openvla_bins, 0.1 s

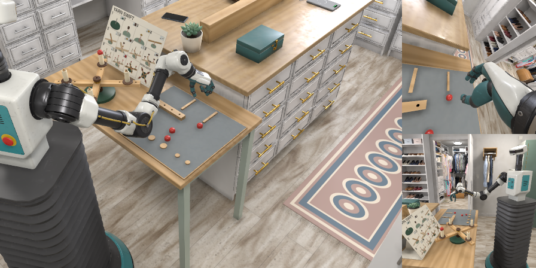R -1 -179 1786, -2 73 69, 94 -21 25, 39, tips 15 20 125, 23 74 126, 6 74 125, -10 41 66, -21 40 60. Base. Camera 2088, 2 -73 -69

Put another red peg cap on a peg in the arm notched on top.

128 136 133 128 134 134 102 128 128 128 128 128 128 128 128 128 128 128 128 128 128 128 128 128 128
